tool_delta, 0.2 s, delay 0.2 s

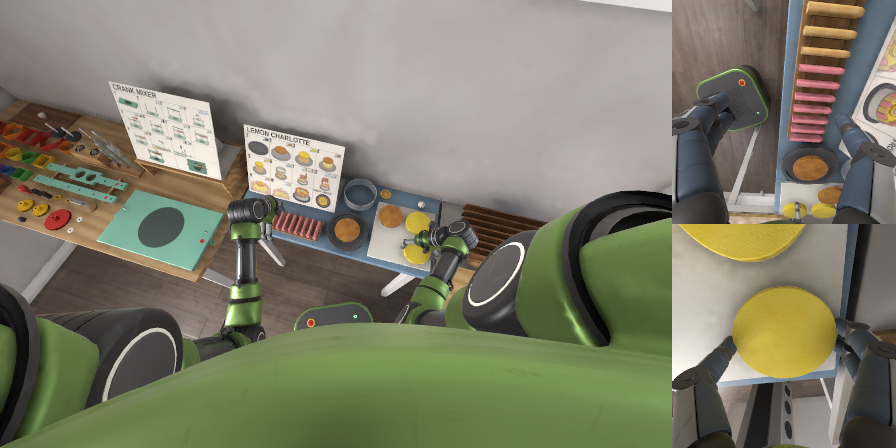R 335 906 296, 0 100 0, 95 0 -31, 101, tips 0 -60 146, 12 59 147, -12 59 147. L -227 790 365, 0 100 0, 29 0 96, 116, tips 0 67 145, 12 -66 146, -12 -66 146. Base. Camera 933, 0 91 42, 100 0 0

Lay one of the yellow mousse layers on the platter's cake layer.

R500461476500500487485t500504501i500497500m500497500 L500500500500500500501t500500500i500500500m500500500 B500500500
